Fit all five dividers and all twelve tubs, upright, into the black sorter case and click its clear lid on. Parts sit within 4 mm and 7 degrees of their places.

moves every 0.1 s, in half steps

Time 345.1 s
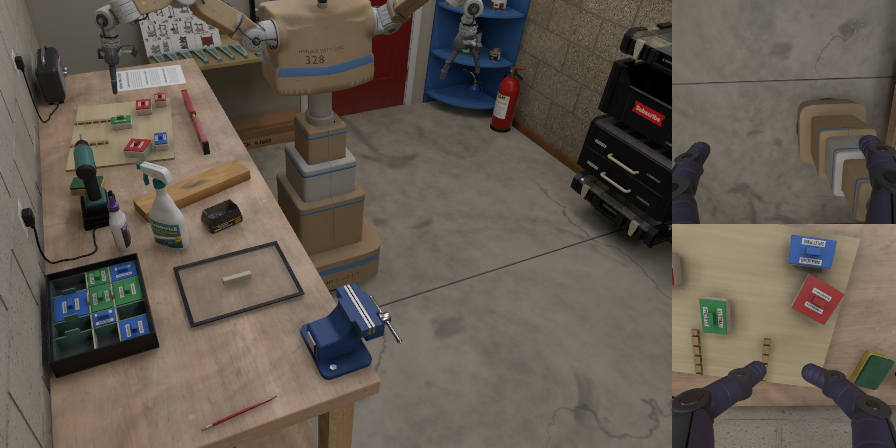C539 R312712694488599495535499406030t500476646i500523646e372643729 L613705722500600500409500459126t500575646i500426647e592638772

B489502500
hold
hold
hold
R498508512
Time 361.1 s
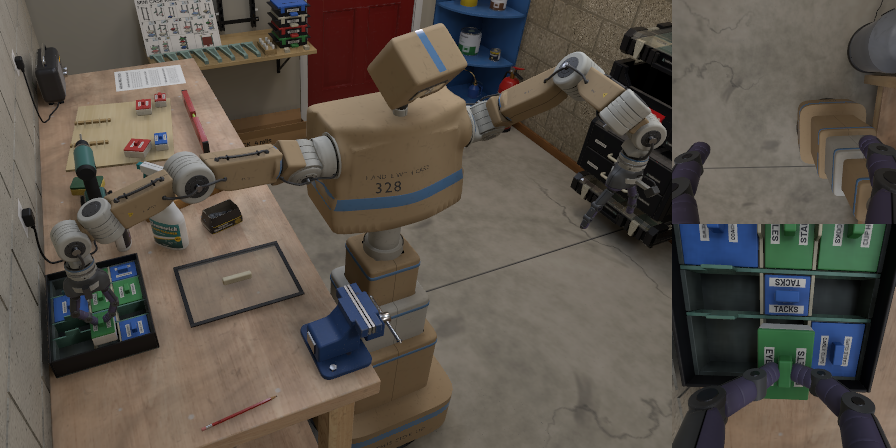C539 R367747465501600499592500540005t500489645i500511646e421672504 L668705516500600500409500459126t500575646i500426647e647638567

R501536503
R502538505
R502536505
R502534505
R503522503
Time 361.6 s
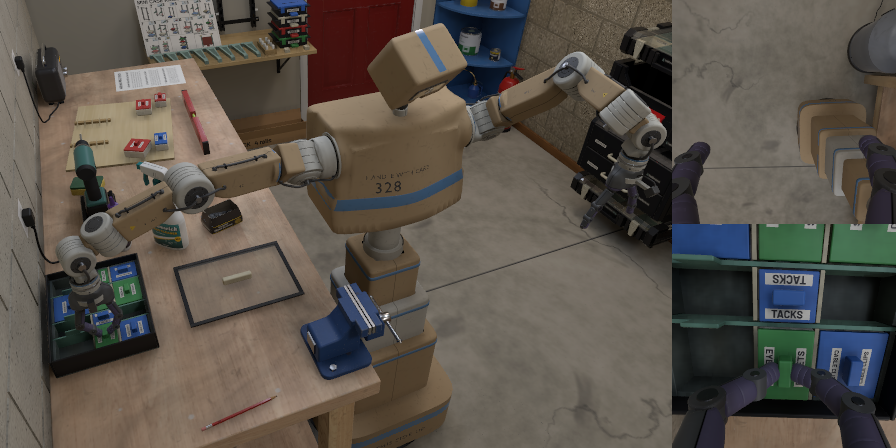C539 R367757465501600500592499540005t500489645i500511646e420679504 L668705516500600500409500459126t500575646i500426647e647638568

R503512503
hold
hold
hold
Rt500516493i500475487
Rt500505498i500491497
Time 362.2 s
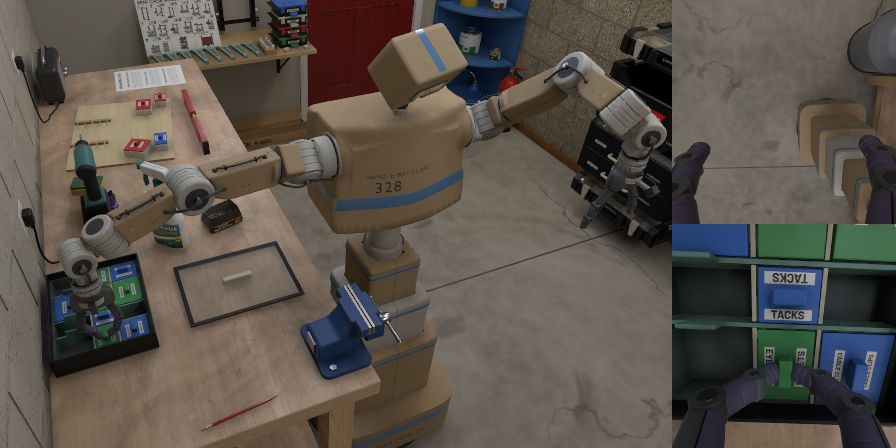C539 R367758465500600499592500540007t500489645i500512646e420680504 L668705516500600500409500459126t500575646i500426647e647638567

Rt500499500i500501500
Rt500497500i500503500
R502500505t500497500i500503500
hold
R502496505
R502484505
R503466503t500498500
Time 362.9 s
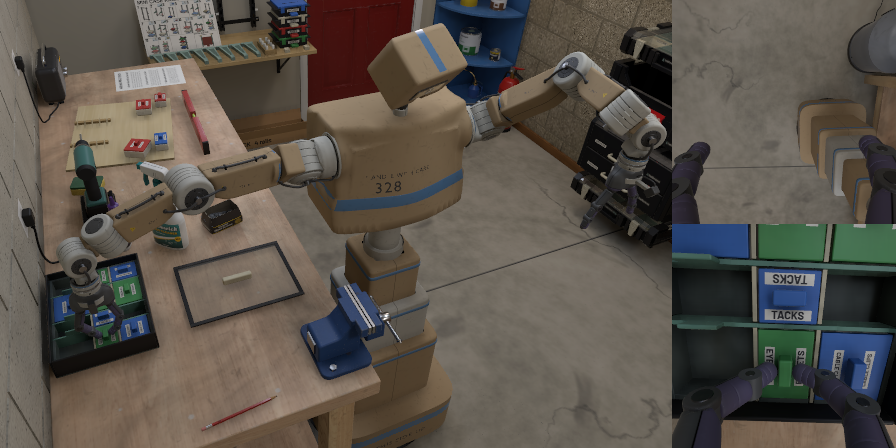C539 R367757465501600499592500540013t500485645i500515646e420680504 L668705516500600500409500459126t500575646i500426647e647638567

R504440501t500498500
R502420505i500501500
R504402508t500499501
R504394512t500499501
R502398529i500501501
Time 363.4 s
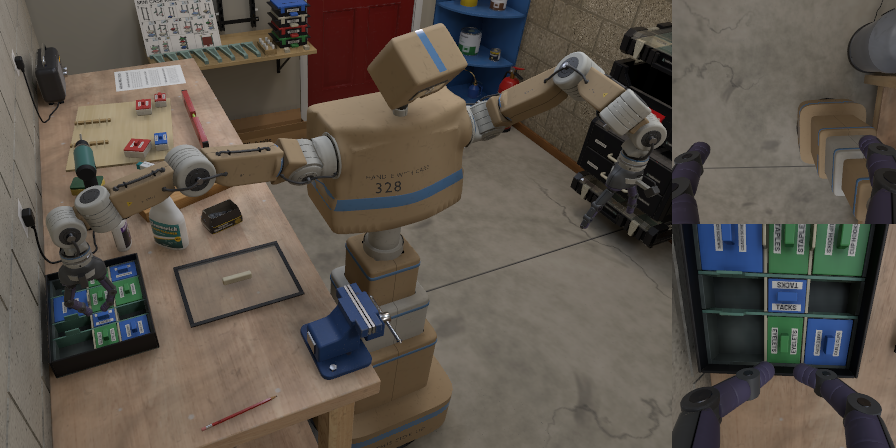C539 R367735466500600499592500540016t500483646i500516646e422668505 L668705516500600500409500459126t500575646i500426647e647638567

R501406549503502499500
R502406569503504499500
R501402579502506501500
R501400584502506501500
R501402584502506501500
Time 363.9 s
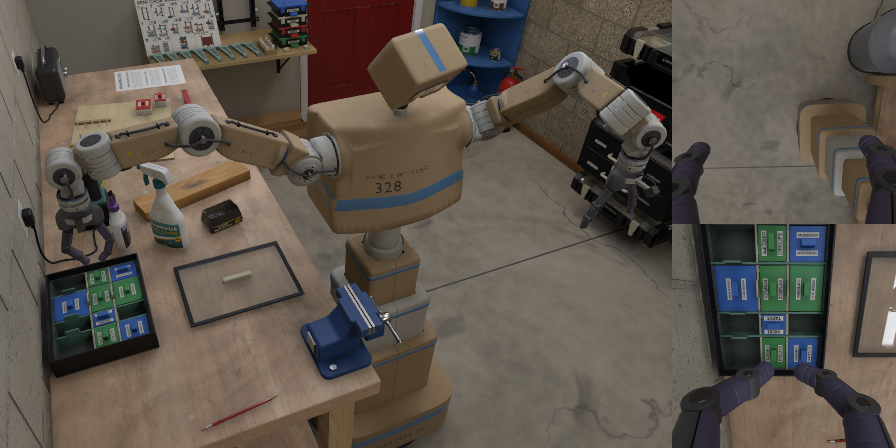C539 R366711483500600499593500536017t500483646i500517647e426649515 L668705517500600500409500459126t500575646i500426647e647638567

R501416573
R501426562503504499500
R501446545
R501462532
R500480517
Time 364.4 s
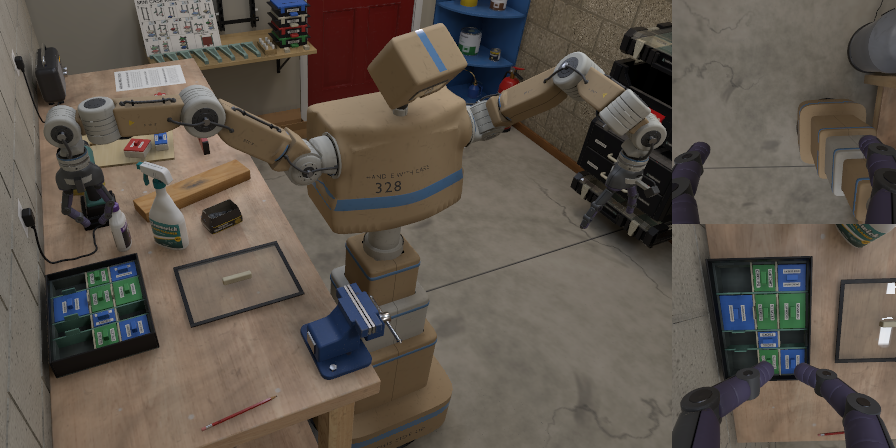C539 R366697495500600500594500534017t500483646i500517647e428642522 L668705516500600500409500459126t500575646i500426647e647638567

R502490507500500500500
hold
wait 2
B498501500
B494502500
B488503500
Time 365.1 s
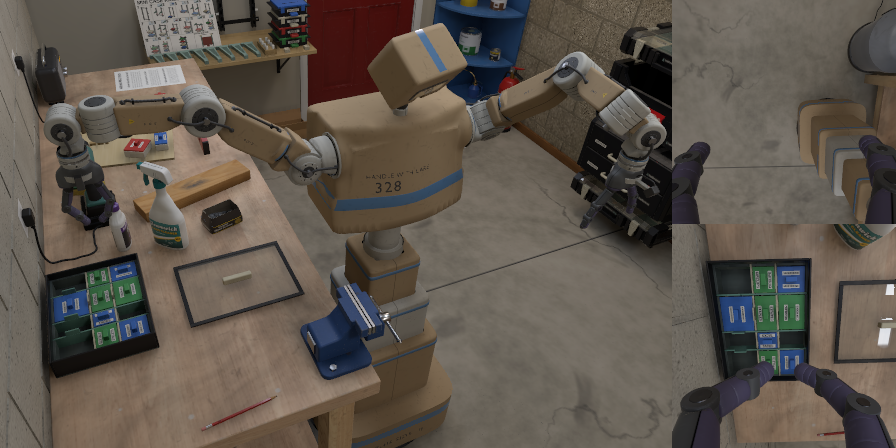C539 R366696496501600500594499534017t500483646i500517647e428642523 L668705517500600500409500459126t500575646i500426647e647638568

B483504500
B478505500
B474506500
B469508500
B464510500
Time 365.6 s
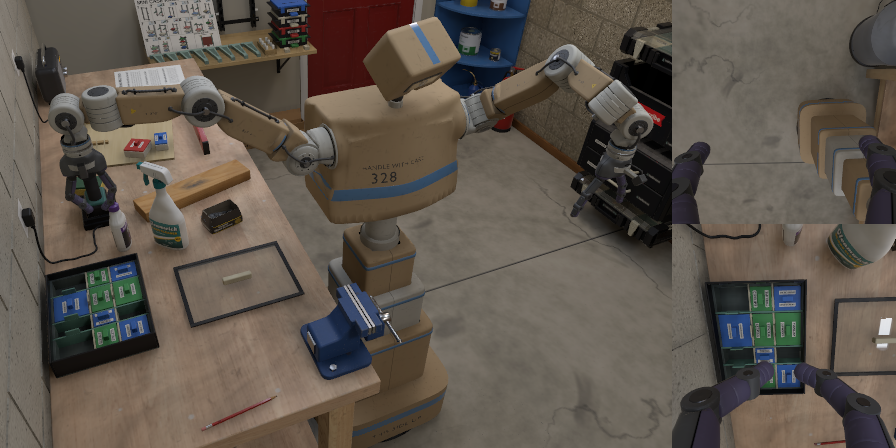C539 R363696508501600500594500534017t500483646i500517647e426642535 L665705529500600500409500459126t500575646i500426647e644638581

B460510499
B455511499
B450513500
B447514500
B445514500
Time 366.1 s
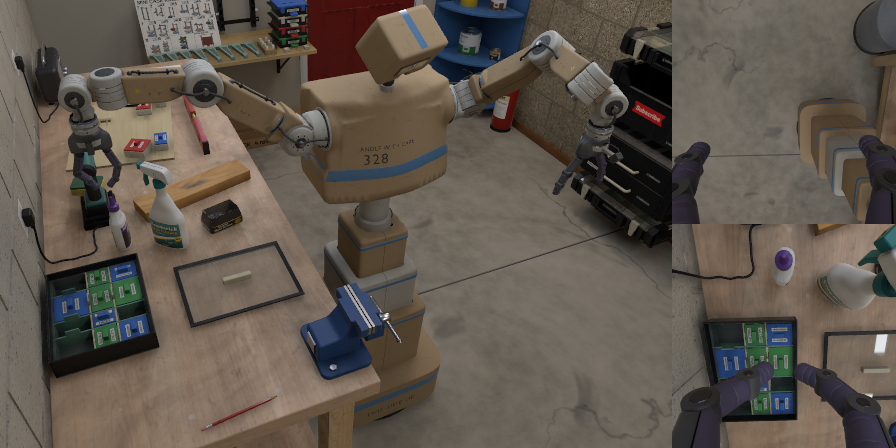C539 R359696533501600500594500534017t500483646i500517647e421642559 L661704553500600500409500459126t500575646i500426647e640637604

B439515499
B436516499
B434517500
B432518500
B428519499
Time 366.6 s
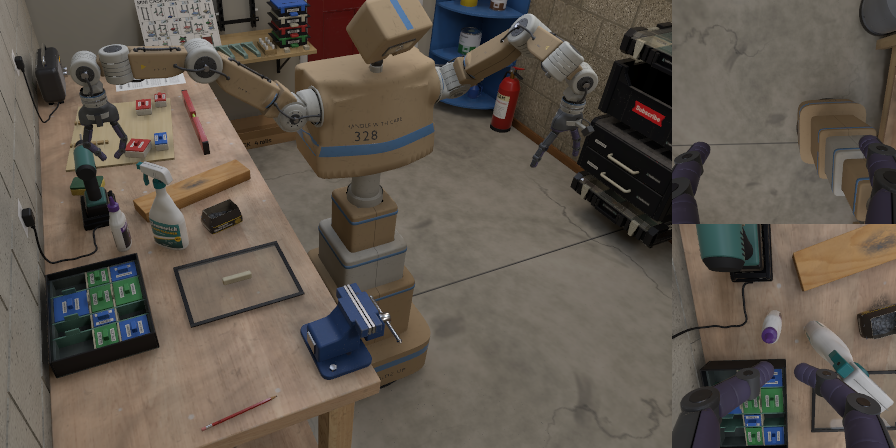C539 R353696566501600500594500534017t500483646i500517647e415642592 L655705586500600500409500459126t500575646i500426647e634638637

B428518499
B425519500
B423520500
R502496507 B423520499
B424519499
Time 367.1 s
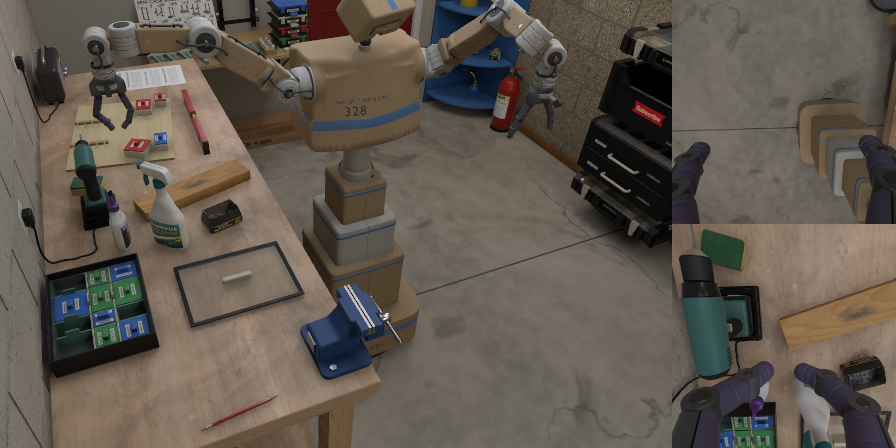C539 R346696605501600499594500533017t500483646i500517647e409641631 L648704625500600500409500459126t500575646i500426647e628638675

B421520500
B422520500
B424520499
B422520499
B426519500
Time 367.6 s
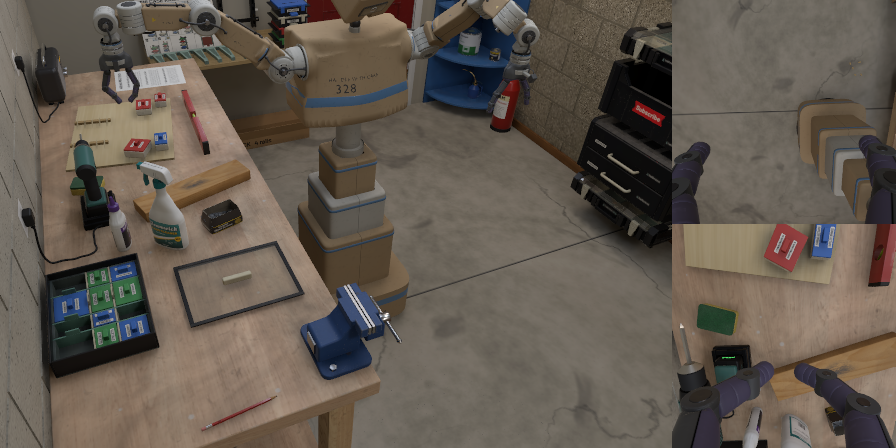C539 R339696646501600500594500533017t500483646i500517647e402641672 L641704664500600500409500459126t500575646i500426647e621638715

B425519500
B426519499
B429518499
B434517500
B435516500
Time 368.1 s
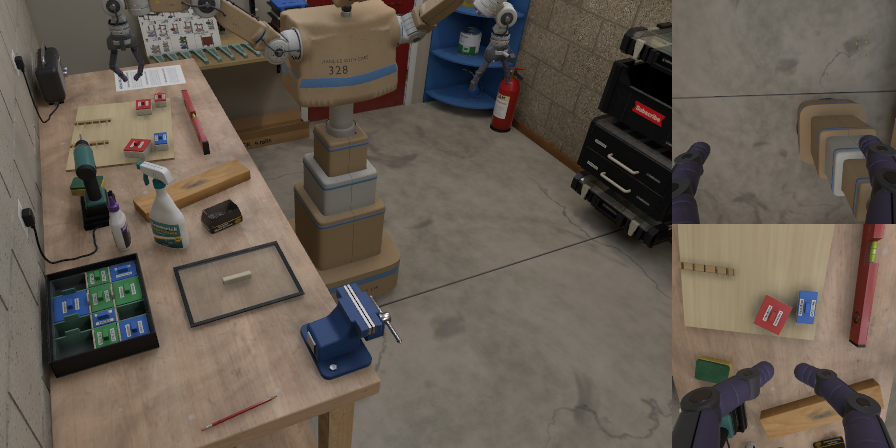C539 R333696684501600500594500533017t500483646i500517647e395642709 L635704702500600500409500459126t500575646i500426647e614638752

B438516499
B440516499
B444515500
B447513500
B451512500
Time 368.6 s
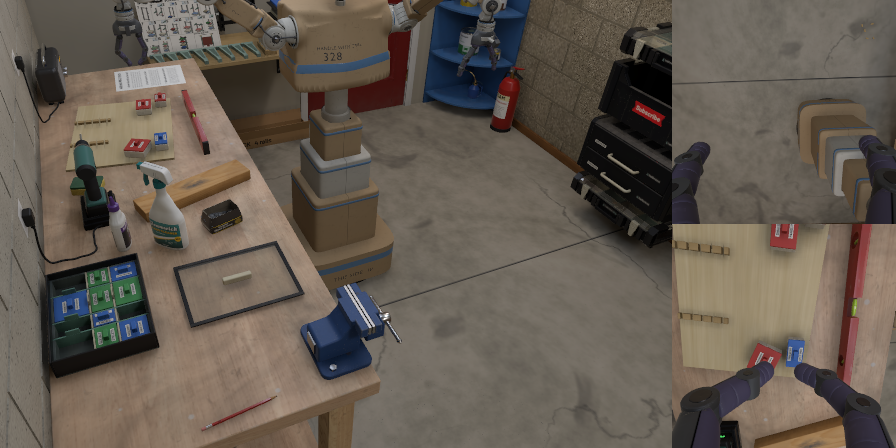C539 R328696714500600500594500533017t500483646i500517647e390642740 L630705732500600500409500459126t500575646i500426647e609638783

B456511500
B460510500
B465509499
B469508499
B474507500
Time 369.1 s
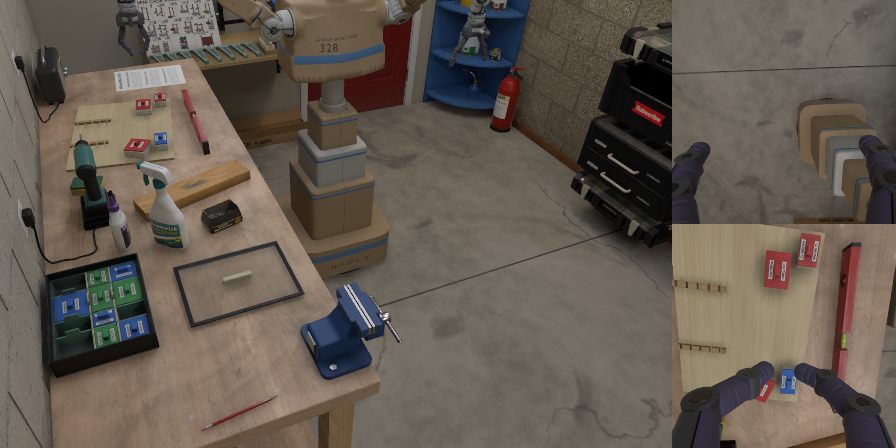C539 R324696735501600500595500533017t500483646i500517647e386642760 L626705752500600500409500460126t500575646i500426647e605638802

B479505500
B484504500
B489503500
B494502500
hold
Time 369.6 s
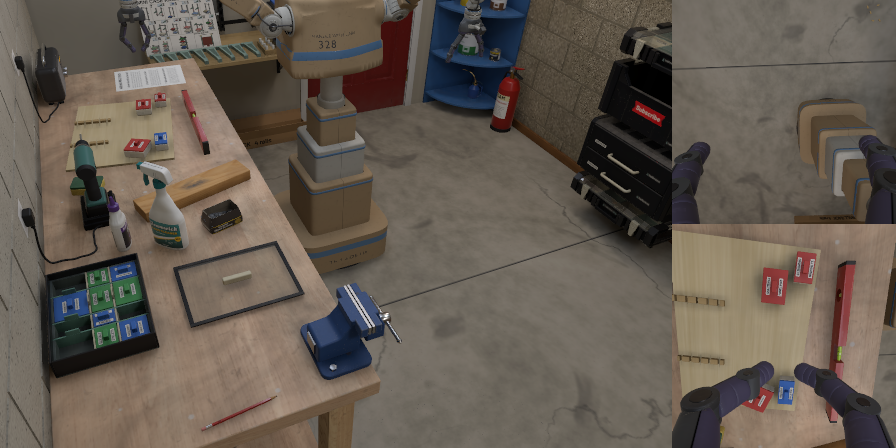C539 R323696742501600500595500533017t500483646i500517647e385642768 L625705760500600500409500460126t500575646i500426647e604638810

hold
hold
hold
hold
hold
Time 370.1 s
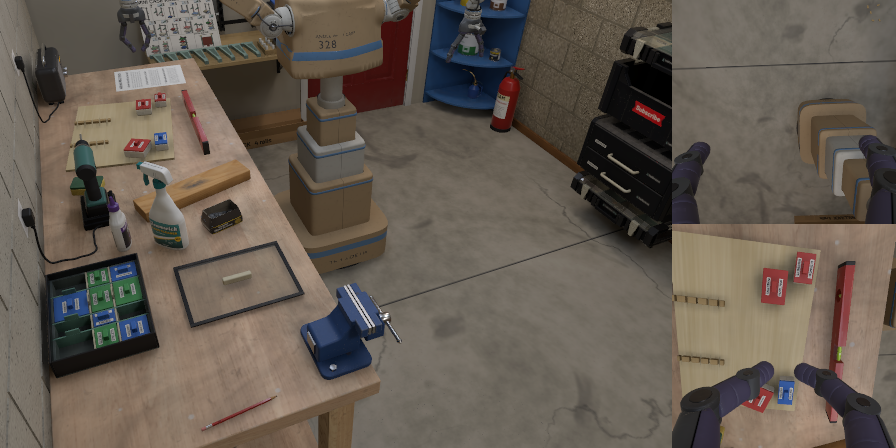C539 R323696742501600500595500533017t500483646i500517647e385642768 L625705760500600500409500460126t500575646i500426647e604638811

hold
R502510513
R501524526
R501544543500502500500
R501560556500504500500
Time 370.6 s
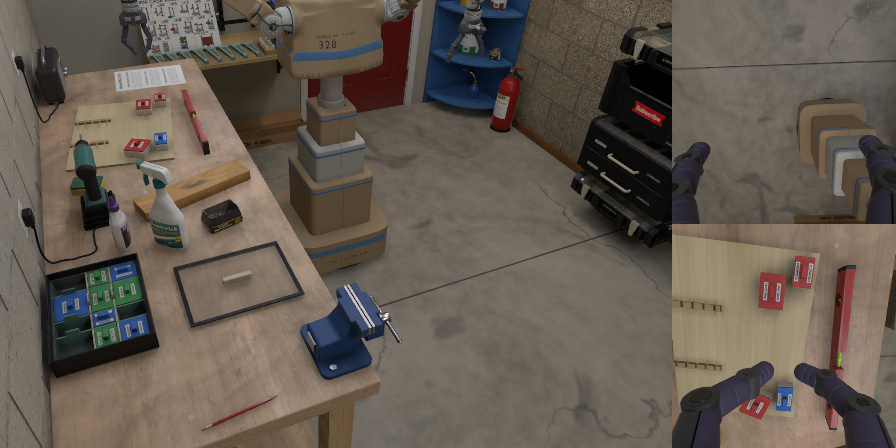C539 R323701746501600500595499532017t500483646i500517647e386640771 L625705759500600500409500460126t500575646i500426647e604638811

R501580573500504500500
R500590581499504502500
R502596588501506503500
R502596586
R501592573502504501500
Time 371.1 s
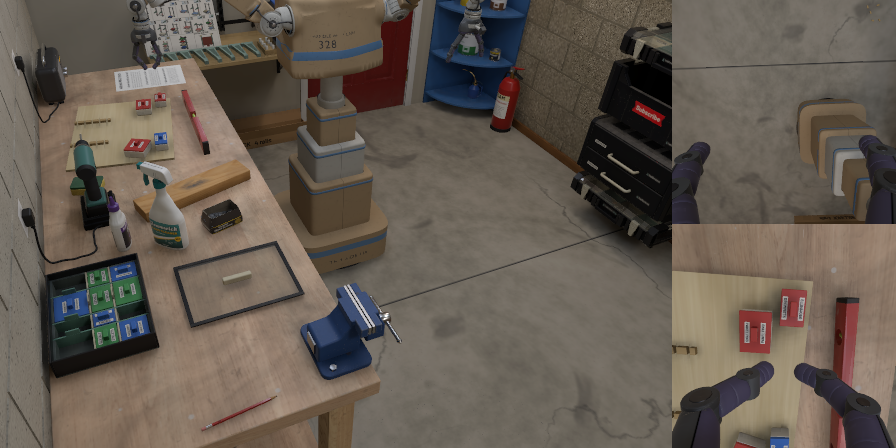C539 R322725766501600500596500528017t500483646i500517647e383640781 L625705760500600500409500460126t500575646i500426647e604638810

R501590556
R501588532
R502584513
R501566504
R501548503
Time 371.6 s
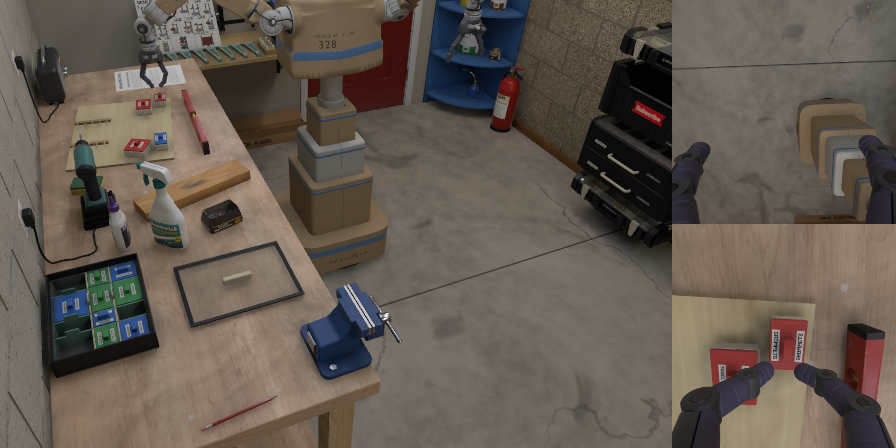C539 R322748773501600500596499527017t500483646i500517647e376649784 L625705759500600500409500460126t500575646i500426647e604638810

R501522503
hold
hold
hold
hold
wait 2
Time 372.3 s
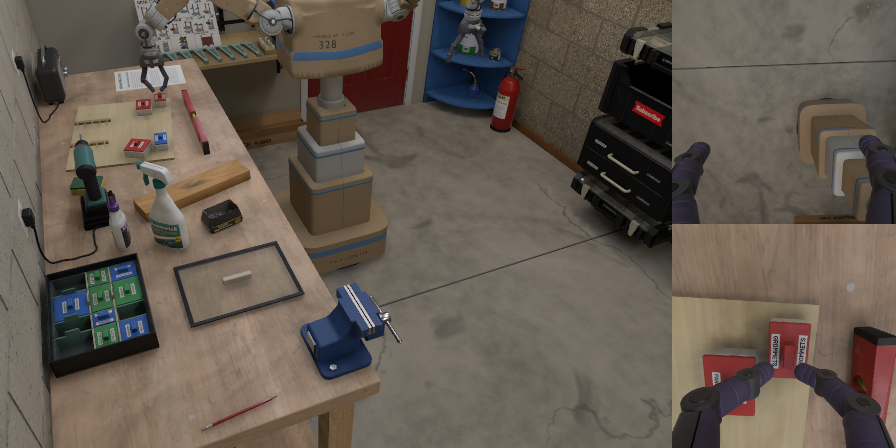C539 R322751773500600500596500527017t500483646i500517647e375650784 L625705759500600500409500460126t500575646i500426647e604638810

R499498502
hold
hold
hold
R505500510498502499500t500497500i500503500
R509504516498504499500
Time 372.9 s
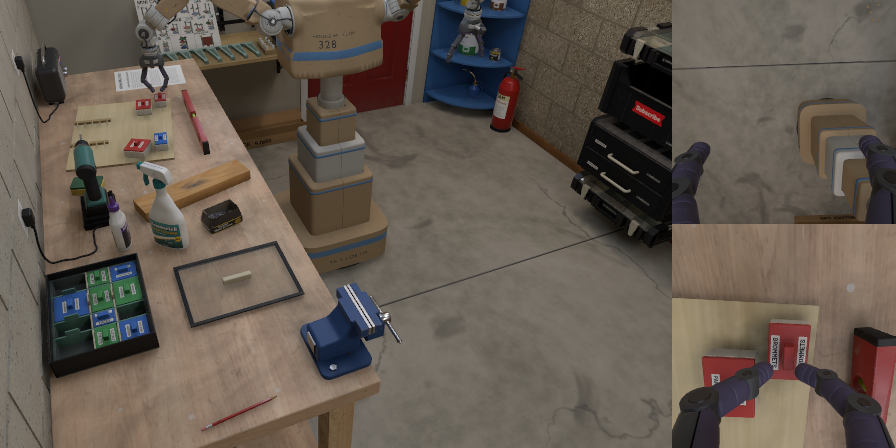C539 R322751774501600500596499526020t500481646i500518647e375651784 L625705759500600500409500460126t500575646i500426647e604638810

R508508514
R502510505
R501516503
R501518503
R501516503
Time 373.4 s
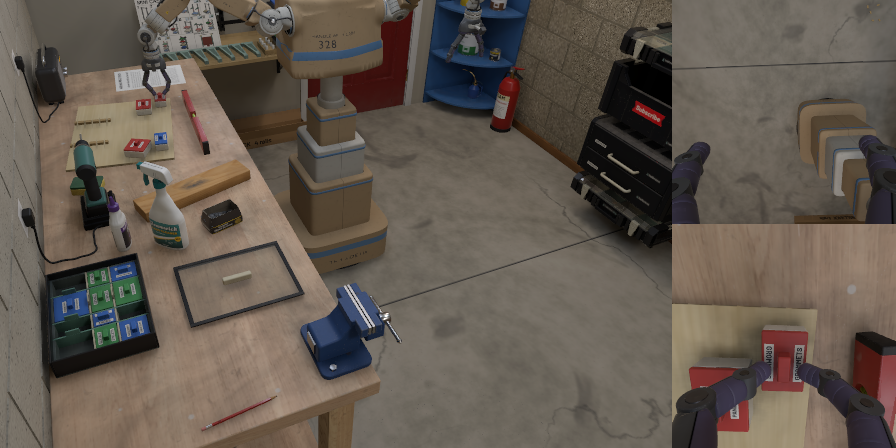C539 R323756775501600500597499526023t500480646i500520647e373652785 L625705759500600500409500460126t500575646i500426647e604638810

R499510502
hold
R501498503
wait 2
Rt500506500i500494500
hold
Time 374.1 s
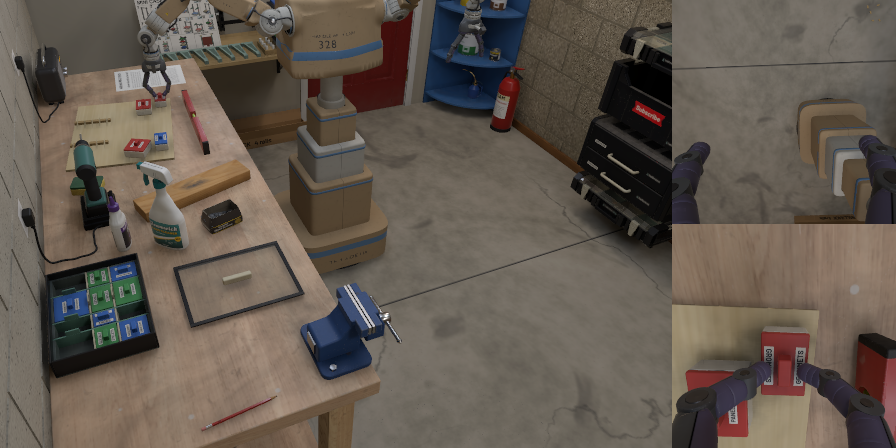C539 R323757775501600500597499526021t500481646i500519647e373653785 L625705759500600500409500460126t500575646i500426647e604638810

Rt500500499i500494500
Rt500498499
Rt500508497i500491496
Rt500510498i500491496
Rt500509498i500491496
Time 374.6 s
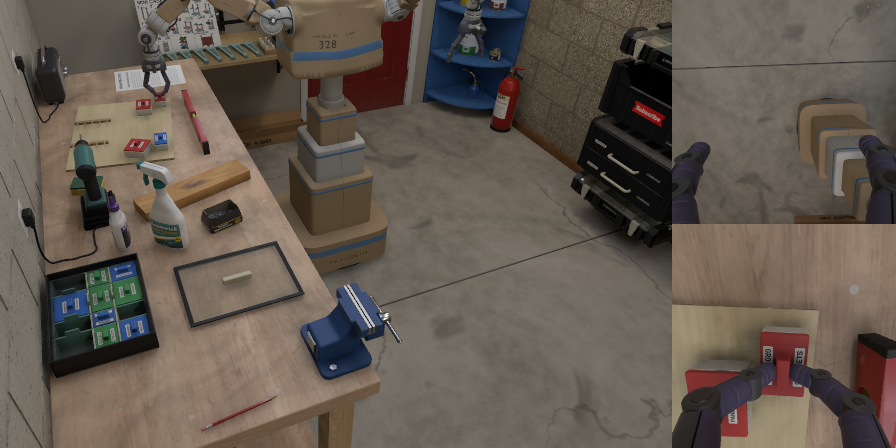C539 R323757775501600500597499526008t500486645i500511646e373653785 L625705759500600500409500460126t500575646i500426647e604638810

Rt500507498i500490496
R501494503i500488495
R501482503t500508497i500487494
R501464503t500509497i500486494
R501438503t500510496i500485493
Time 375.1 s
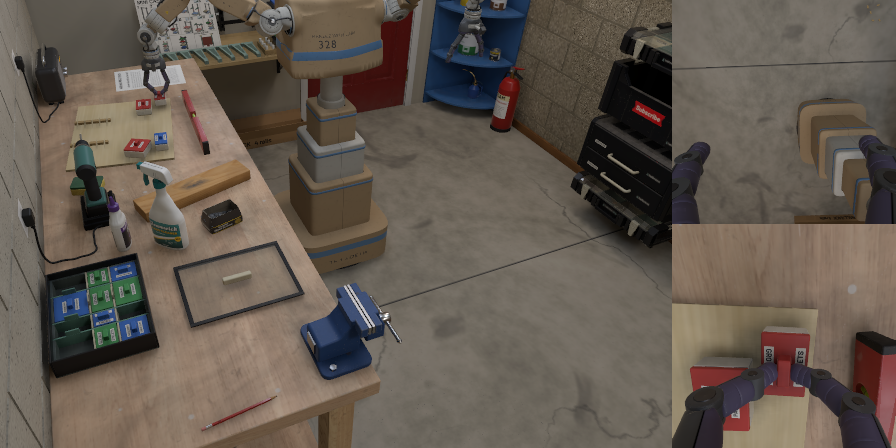C539 R323754775501600500597500526007t500488645i500511646e374651785 L625705759500600500409500460126t500575646i500426647e604638810

R503418503t500511496i500483493
R502402501t500511495i500482492
R501394496500504500500t500512495i500481491
R506400479500514500500t500513494i500479490
R513406458500524500500t500514493i500478489
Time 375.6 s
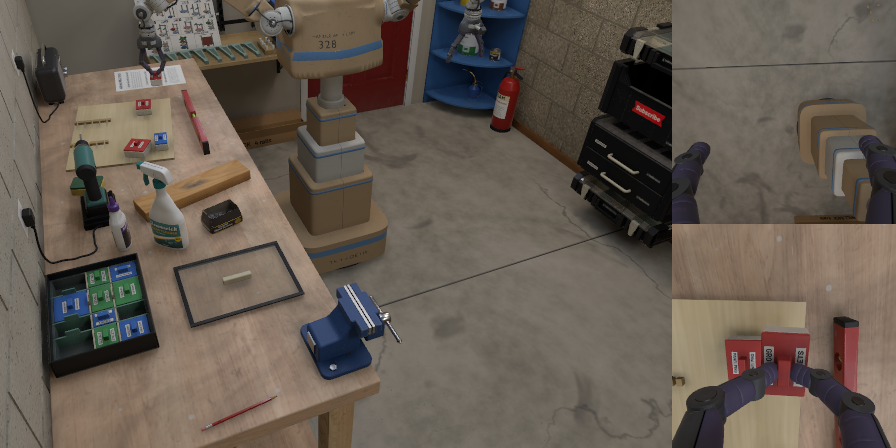C539 R323730773500600500598500522006t500488645i500511646e382640785 L625705760500600500409500460126t500575646i500426647e604638810

R518408439500532500500
R520400428499540497500t500516493i500476488
R521400425499542497500t500516492i500475487
R522398423498542499500t500517492i500474486
R522398423498542499500t500518491i500473485
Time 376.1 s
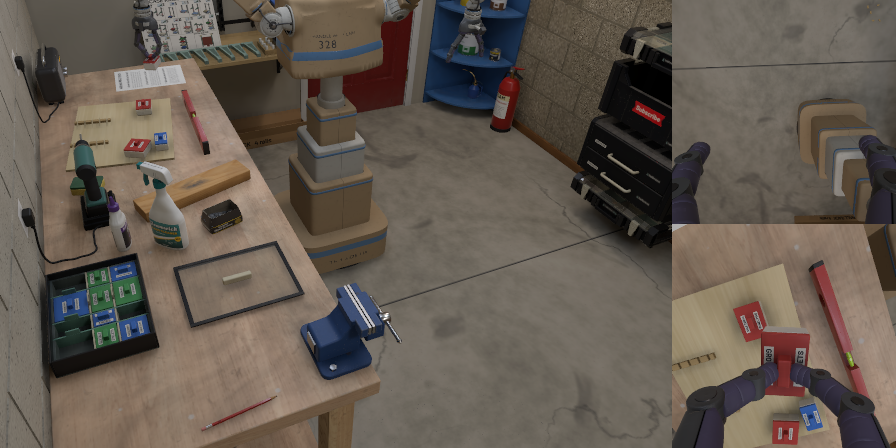C539 R328706754500600500599500488006t500488645i500511646e391633777 L625705759500600500409500460126t500575646i500426647e604638810

R521400427498540499500
R518410432499536497500t500520490i500471484
R516426444499530497500i500470483
R510446461498524499500t500521489i500469482
R507462475498516499500
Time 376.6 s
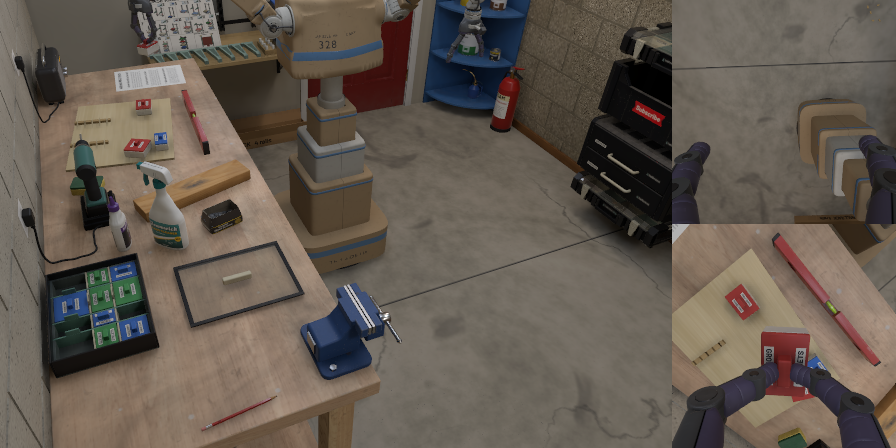C539 R333686738500600500591500460006t500489645i500511646e394635765 L625705759500600500409500460126t500575646i500426647e604638811

R504478489
hold
R501496504500500500500
hold
hold
B501500500
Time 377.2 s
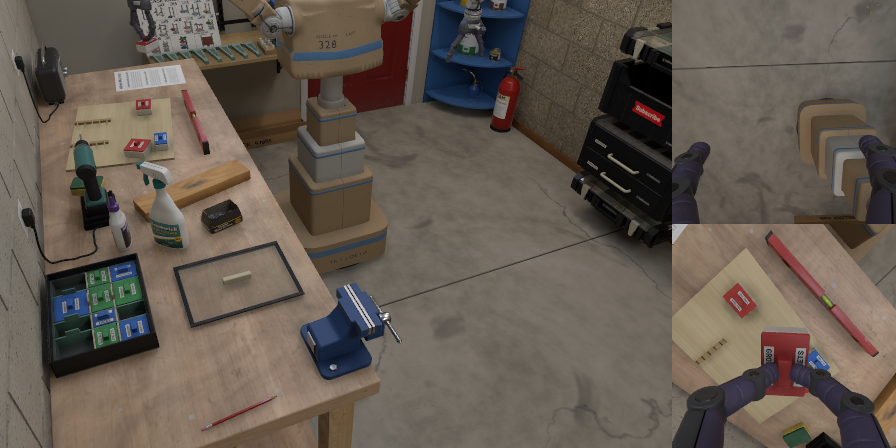C539 R333683736500600500590500457006t500489645i500511646e393636763 L625705759500600500409500460126t500575646i500426647e604638811

B504499500
B507498500
B510497500
B513496500
B517495500
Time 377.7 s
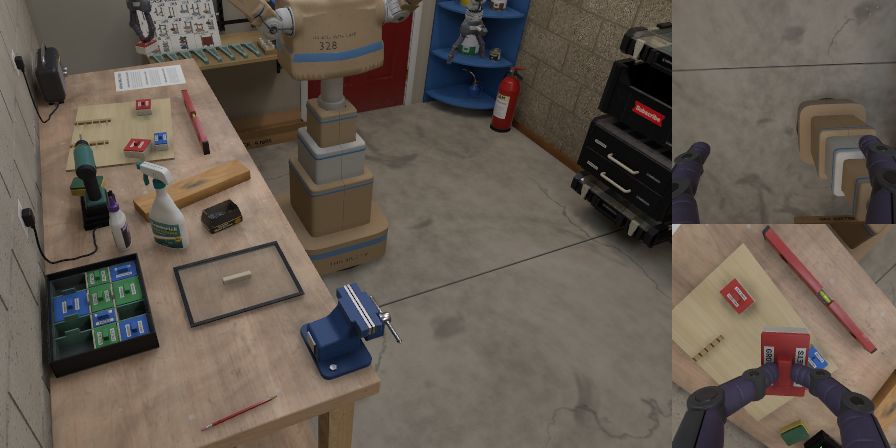C539 R334683732500600499590500457006t500489645i500511646e394636759 L625705755500600500409500460126t500575646i500426647e605638806

B520494500
R503496503 B522493500
B525493500
B528492500
B531491500
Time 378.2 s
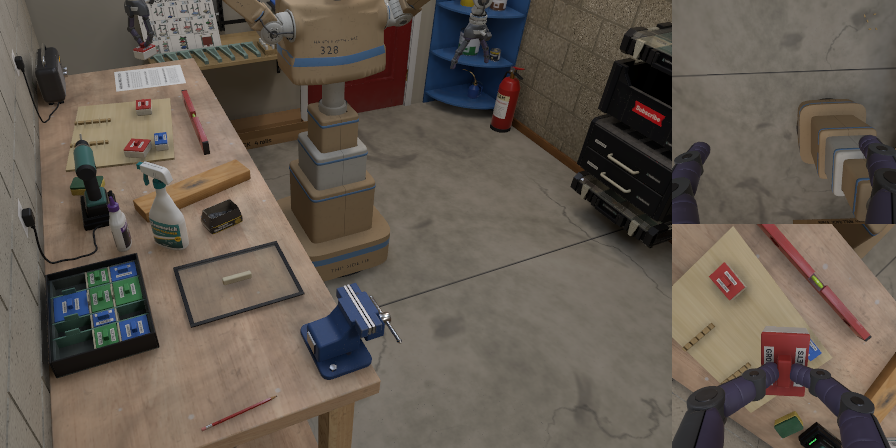C539 R336683720500600499590500457006t500489645i500511646e396636747 L627704743500600500409500460126t500575646i500426647e606638794

B533490500
B536490500
B538489500
B540488500
B542488500
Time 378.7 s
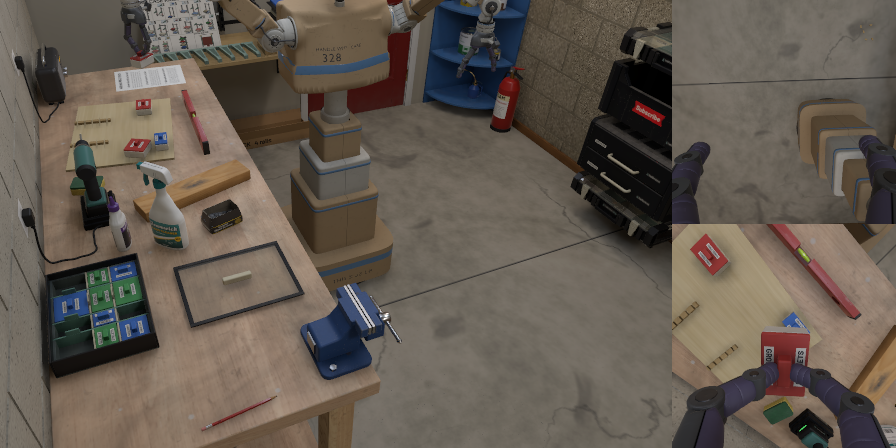C539 R338683701500600499590500457006t500489645i500511646e398636728 L629705724500600500409500460126t500575646i500426647e609638775

B544487499
B545487499
B548486500
B549486500
B550485500
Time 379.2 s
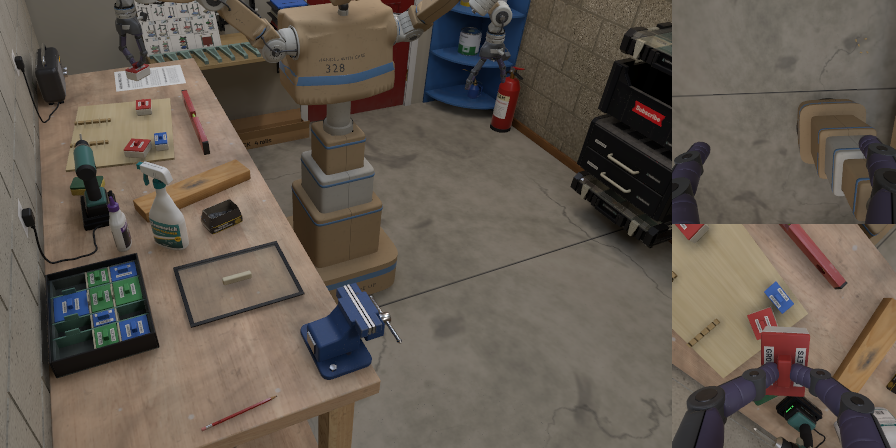C539 R341683677500600499590500457006t500489645i500511646e401636704 L633705699500600500408500460126t500575646i500426647e612638750

B551485500
B553485500
B554485500
B553484500
B554484500
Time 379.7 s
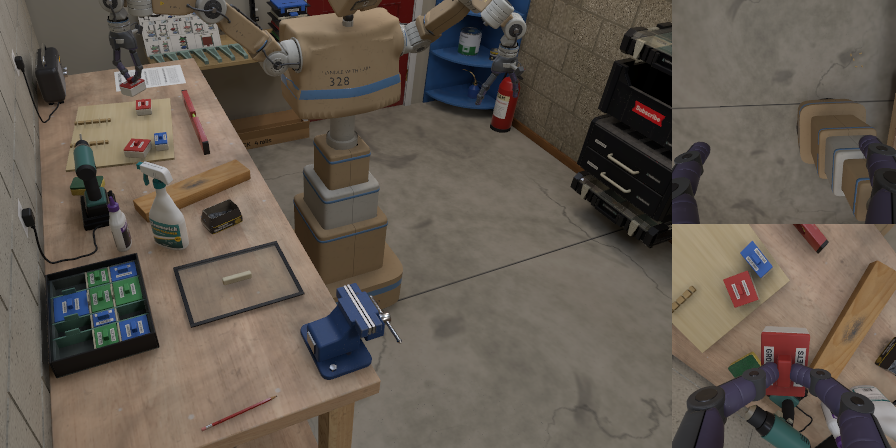C539 R345683649500600500590500457006t500489645i500511646e405636676 L636705672500600500408500460126t500575646i500426647e616638723

B555484500
B554484500
B555484500
B555484500
B555484500
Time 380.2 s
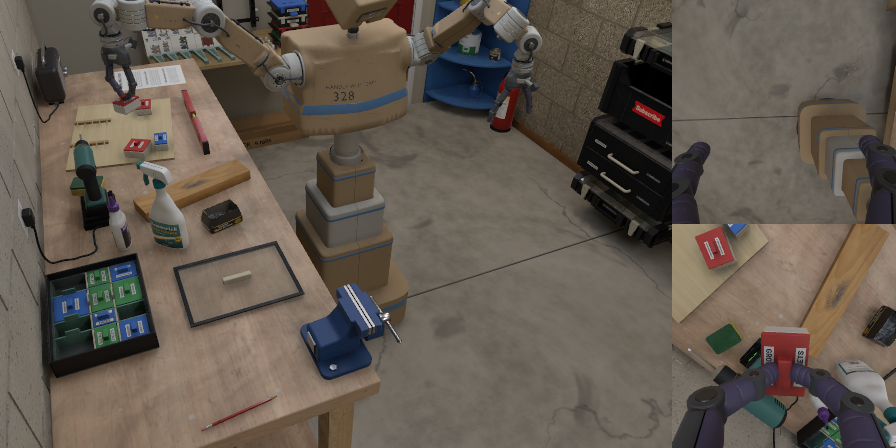C539 R349683620500600499590500457006t500489645i500511646e409636647 L640705643500600500408500460126t500575646i500426647e620638694

B554484500
B554485499
B552485499
B550485500
B549485500
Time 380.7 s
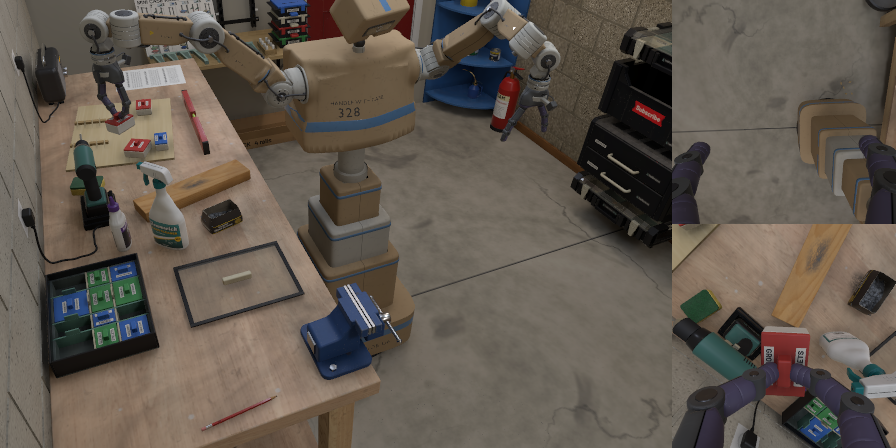C539 R352683592500600500590500457006t500489645i500511646e412636620 L644705615500600500408500460126t500575646i500426647e623638666

B549486500
B547487500
B544487500
B544487500
B542488500
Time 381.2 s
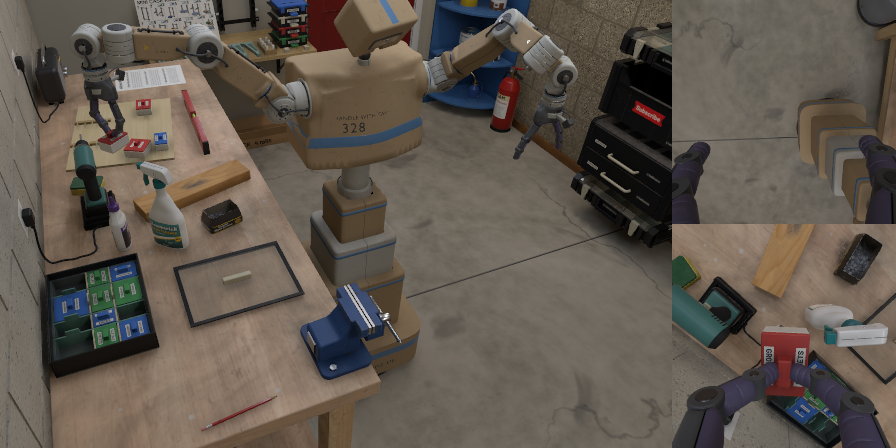C539 R355683568500600499590500456006t500489645i500511646e415636595 L647705590500600500408500460126t500575646i500426647e627638642

B539489500
B536489500
B535490500
B532491500
B530491500
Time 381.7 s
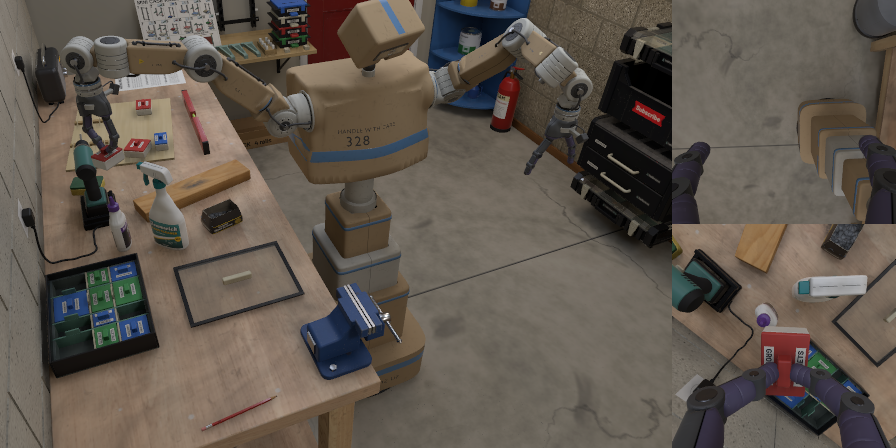C539 R358683549500600499590500456006t500489645i500511646e418636576 L649704571500600500408500460126t500575646i500426647e629638623

B526492500
B523493500
B521494500
B519495500
B515496500
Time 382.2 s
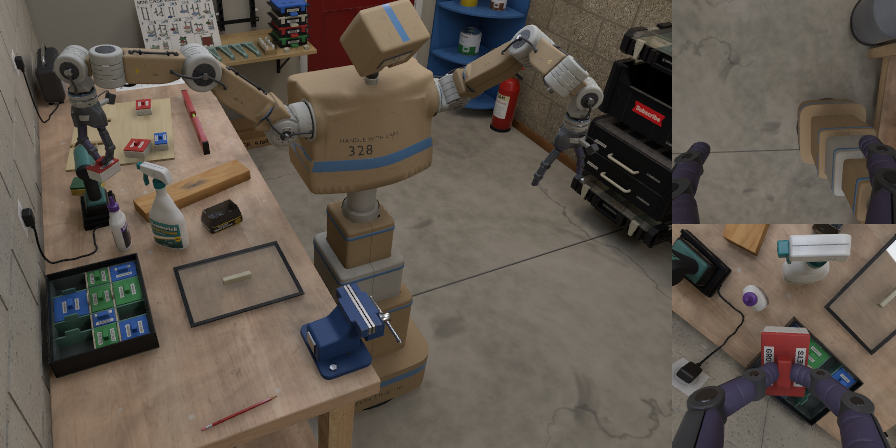C539 R359683537500600499590500457006t500489645i500511646e420636564 L651704559500600500408500460126t500575646i500426647e631638610

B512496500
B509497500
B506498500
hold
hold
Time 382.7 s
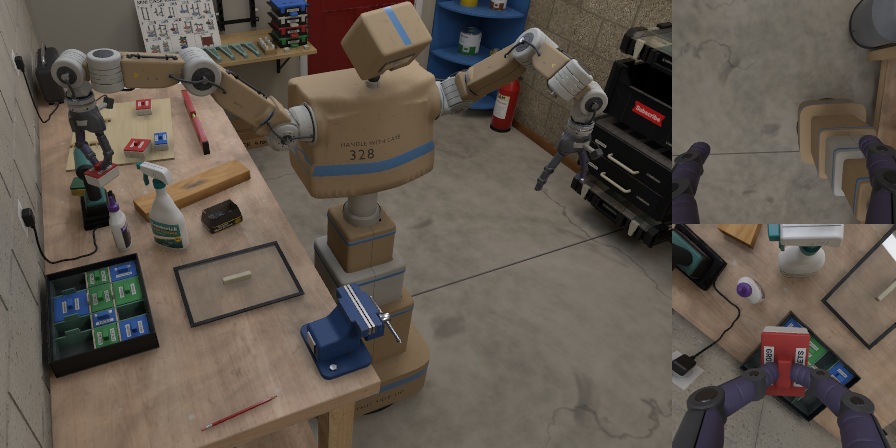C539 R360683532500600500590500456006t500489645i500511646e420636559 L651704554500600500408500460126t500575646i500426647e631638606

hold
R505508493500504500500
R509522480500510500500
R512540466500516500500
R517554455500520500500
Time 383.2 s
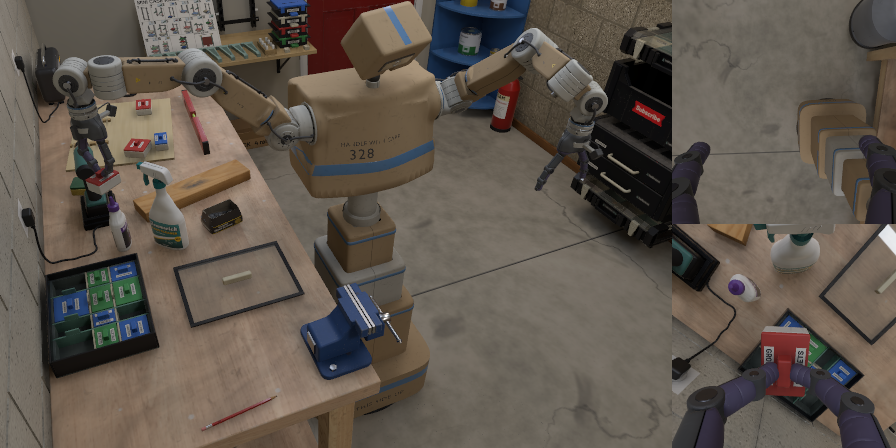C539 R361688528500600500587500451006t500489645i500511646e420636558 L651705555500600500408500460126t500575646i500426647e631638606

R521570442500526500500
R525584431498532499500
R525588426497534501500
R526592424497534501500
R528594423499536502500
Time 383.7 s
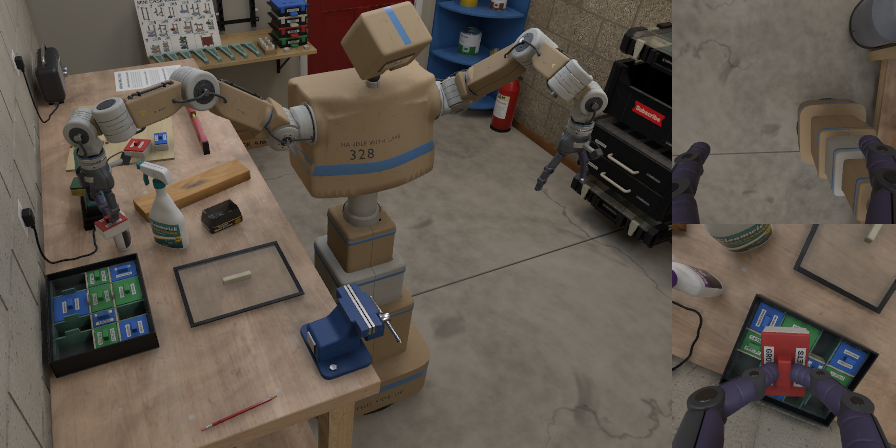C539 R367710510500600500571500430006t500489645i500511646e418644550 L651705555500600500408500460126t500575646i500426647e631638606

R528590423497536501500t500522488i500470483
R526590422497534501500
R526588424498534499500
R521580437498528499500
R517568449496524501500
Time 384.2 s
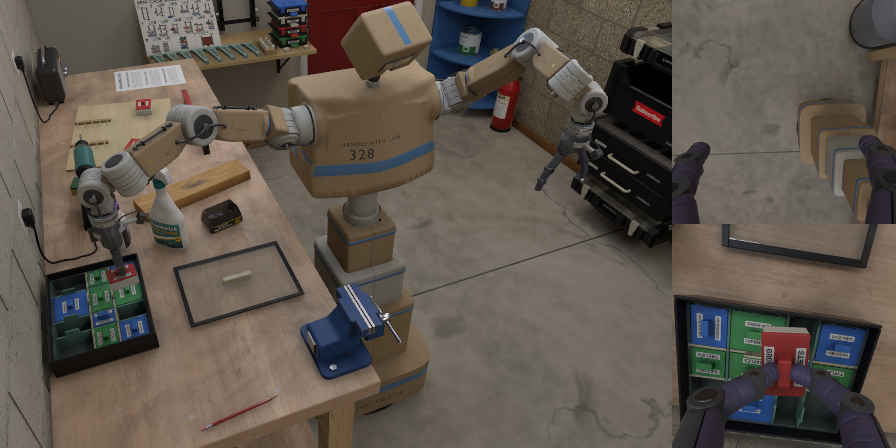C539 R374734491500600501547501412006t500489645i500511646e418660536 L651705554500600500408500460126t500575646i500426647e631638606

R512550468496516501500
R506536483
R504516495498502499500
hold
R501496503
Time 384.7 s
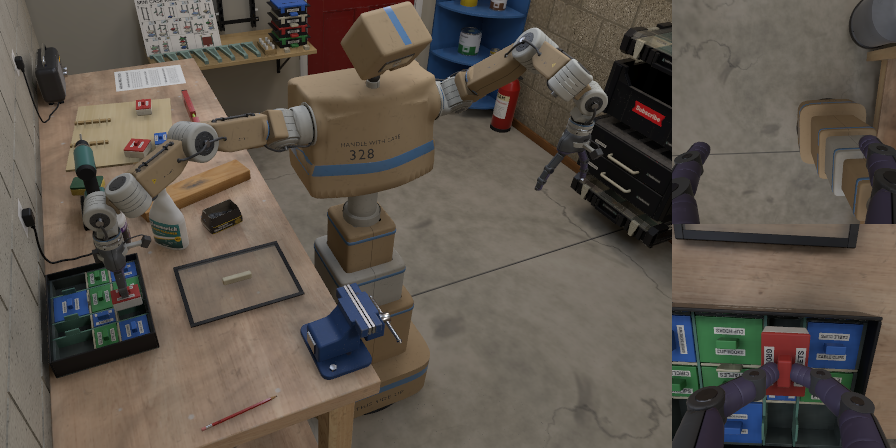C539 R375743486500600500541500409006t500489645i500511646e418667533 L651704555500600500408500460126t500575646i500426647e631638606

R501496503497500501500
hold
R502496505
hold
hold
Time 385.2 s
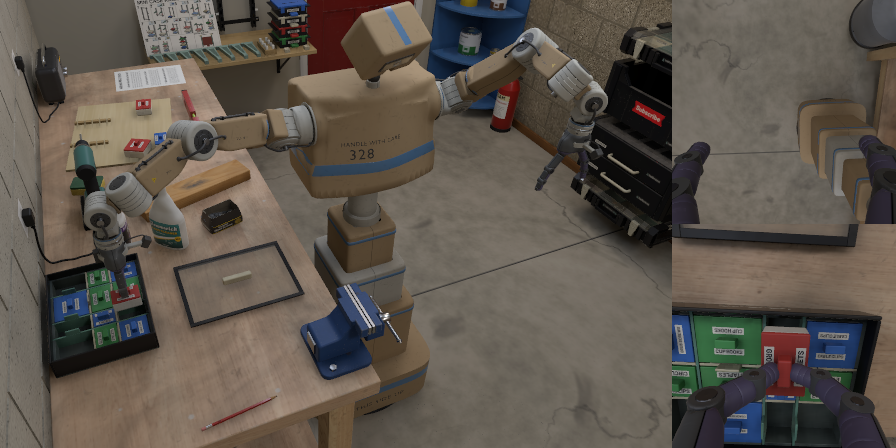C539 R375743486499600499541500409006t500489645i500511646e418666533 L651705555500600500408500460126t500575646i500426647e631638606

hold
hold
R503494503
R505494504
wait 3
R502504507
